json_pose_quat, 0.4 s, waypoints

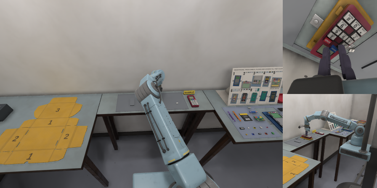R 725 28 860, 0 -1 -100, -78 62 -1, 16. Camera 23 181 1536, 73 -4 -68, -5 -100 0
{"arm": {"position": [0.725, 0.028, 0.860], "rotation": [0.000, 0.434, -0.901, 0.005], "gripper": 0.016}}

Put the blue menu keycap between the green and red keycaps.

{"arm": {"position": [0.727, 0.029, 0.852], "rotation": [0.002, 0.446, -0.895, -0.001], "gripper": 0.014}}
